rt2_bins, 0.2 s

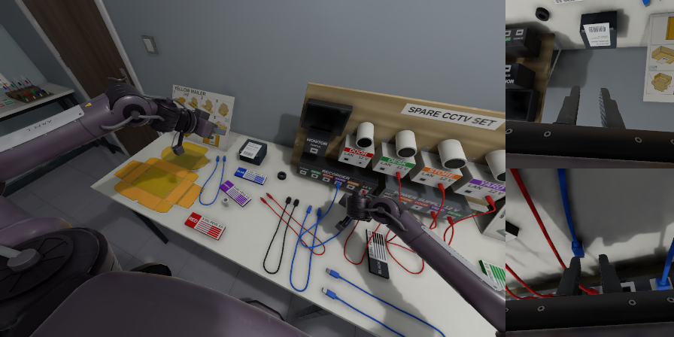R 639 -199 39, 61 -23 -76, 36 93 0, 24. L 554 354 313, 76 -21 -62, 26 97 0, 25. Base. Head 24 46. Camera 129 35 659, 63 28 -72, 41 -91 0

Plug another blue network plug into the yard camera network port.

0 127 119 121 128 128 128 200 128 128 128 128 128 128 197 128 128 128 128 128
